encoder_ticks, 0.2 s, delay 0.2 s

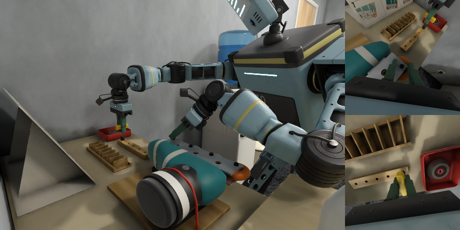R joints 115 18 -95 42 -88 85 3, 683 -227 73, 0 0 -100, 37 -93 0, 17. L joints 84 27 -63 118 -142 77 40, 527 12 115, 55 -43 -72, -61 -80 1, 30. Torso joints 393. Base. Camera 770 632 357, -34 -91 -25, -94 35 1
3361,2247,971,2523,1051,3015,2080,17,3000,2356,1335,3388,437,2923,2498,30,393,0,0,2048

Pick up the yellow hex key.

3362,2243,971,2515,1053,3019,2075,0,3025,2435,1380,3461,533,2914,2461,30,393,0,0,2048
